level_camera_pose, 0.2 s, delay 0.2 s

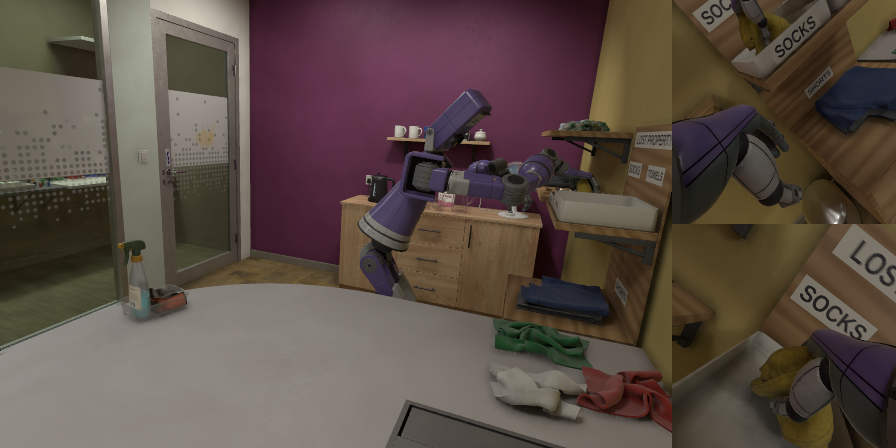R 1016 216 1615, 36 92 -12, 88 -38 -29, 15, tips 15 31 124, 21 62 125, 4 61 125, -12 57 122. L 857 318 1858, 7 100 -6, -74 9 66, 47, tips 15 -16 125, 21 -78 126, 4 -78 126, -12 -79 121. Base. Camera 617, 1 22 97, 100 -4 0
R754554654536592488588462471015t500500500i500500500m500500500r500500500 L714579715507600494426509566047t500500500i500500500m500500500r500500500 B500500500

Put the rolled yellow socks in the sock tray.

R752557655524597492592475470014t499501500m500501500 L714579715507600494426509566046i500501500
